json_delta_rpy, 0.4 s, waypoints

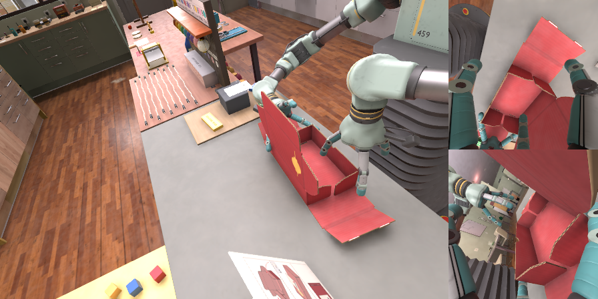R 520 -90 103, 10 99 -10, -1 -10 -99, 142, tips 0 -101 133, 90 51 134, -90 51 133. L 500 137 139, 0 0 -100, 59 81 0, 142, tips 0 82 147, 71 -41 146, -71 -41 146. Base. Camera 864 428 650, -14 -72 -68, -89 39 -23

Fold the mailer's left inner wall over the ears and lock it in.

{"right": {"position": {"x": 0.6, "y": 0.3, "z": 0.2}, "rotation": {"roll": 0.2, "pitch": 0.8, "yaw": 0.0}, "thumb": {"thumb_x": 0.0, "thumb_y": 0.2, "thumb_z": 0.1}, "index": {"index_x": -4.1, "index_y": -0.9, "index_z": 2.8}, "middle": {"middle_x": 4.0, "middle_y": -1.1, "middle_z": 2.8}}, "left": {"position": {"x": 7.5, "y": 29.5, "z": -5.0}, "rotation": {"roll": -3.6, "pitch": 0.9, "yaw": 5.2}, "grip": 0.98, "thumb": {"thumb_x": 0.0, "thumb_y": -5.0, "thumb_z": 0.2}, "index": {"index_x": -5.4, "index_y": 2.4, "index_z": 0.2}, "middle": {"middle_x": 4.0, "middle_y": 2.3, "middle_z": 0.2}}, "base": {"forward": 0.0, "left": -0.4, "turn_left": 0.0}}
